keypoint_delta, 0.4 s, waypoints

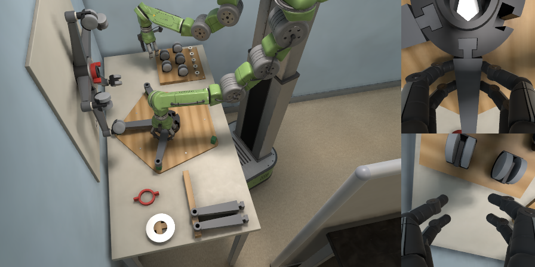R -276 1157 1351, 0 100 0, 53 0 -85, 61, tips 19 -38 146, 18 39 146, -18 39 146, -18 -38 146. L -168 1219 829, -1 100 -1, 99 1 -14, 33, tips 18 24 145, 18 -25 146, -18 -22 146, -18 24 146. Base. Camera 1259, 1 82 57, 100 -1 0

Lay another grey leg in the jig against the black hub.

R501499500502501496497501503t500500500i500500500m500500500r500500500 L500499500504500498495500500t500501500i500499500m500498500r500502500 B500500500
